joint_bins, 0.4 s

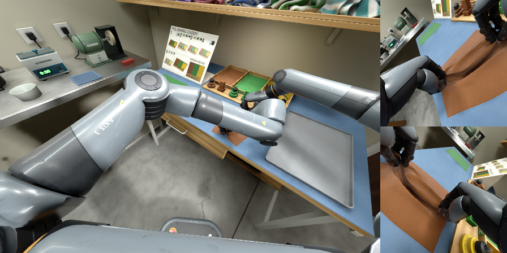R joints 73 69 -76 82 121 -52 -45, 653 -253 843, 0 0 -100, 46 89 0, 0, tips 14 44 121, 24 53 125, 6 57 124, -13 49 121. L joints 99 6 -92 83 75 -100 142, 514 -147 844, 0 1 -100, -69 -72 -1, 0, tips 17 -52 119, 25 -62 126, 6 -63 122, -14 -57 121. Torso joints 545. Base. Head 5 49. Camera 128 6 1298, 66 5 -75, 8 -100 0

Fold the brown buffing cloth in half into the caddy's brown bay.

131 130 130 130 128 125 131 0 128 128 128 128 128 128 128 128 128 128 128 128 131 131 132 130 130 125 126 0 128 128 128 128 128 128 128 128 128 128 128 128 128 128 128 128 128 128
